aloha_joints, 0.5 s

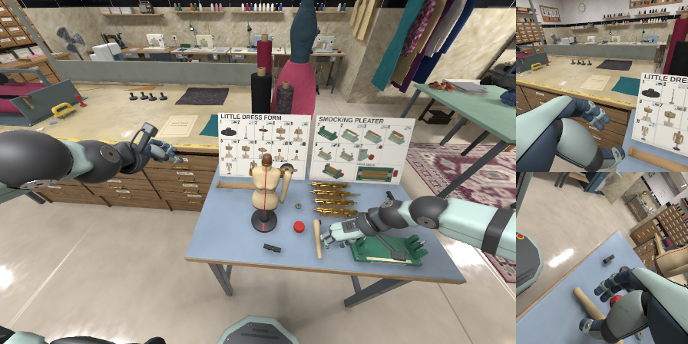R joints 133 61 29 119 30 -29 -120, 383 -221 68, 1 1 -100, 0 100 1, 35, tips 13 16 104, 20 64 105, 5 64 105, -8 34 55. L joints 170 60 40 132 62 10 34, 485 262 321, 50 -50 -71, -70 -71 0, 35, tips 13 -15 104, 20 -63 105, 5 -63 105, -8 -34 55. Torso joints 733. Base. Head 5 44. Camera 134 6 620, 71 6 -70, 8 -100 0
[2.963, 1.047, 0.700, 2.295, 1.082, 0.172, 0.598, 0.44, 0.013, -0.015, 0.104, 0.020, -0.063, 0.105, 0.005, -0.063, 0.105, -0.008, -0.034, 0.055, 2.325, 1.056, 0.510, 2.073, 0.522, -0.512, -2.099, 0.44, 0.013, 0.016, 0.104, 0.020, 0.064, 0.105, 0.005, 0.064, 0.105, -0.008, 0.034, 0.055, 0.733, 0.000, 0.000, 0.000, 0.080, 0.773]

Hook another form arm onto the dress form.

[2.962, 1.050, 0.698, 2.301, 1.082, 0.178, 0.601, 0.44, 0.013, -0.015, 0.104, 0.020, -0.063, 0.105, 0.005, -0.064, 0.105, -0.008, -0.034, 0.055, 2.095, 0.926, 0.584, 1.991, 0.383, -0.425, -2.068, 0.42, 0.013, 0.016, 0.104, 0.020, 0.063, 0.106, 0.005, 0.062, 0.105, -0.008, 0.034, 0.056, 0.735, 0.000, 0.000, 0.000, 0.079, 0.773]
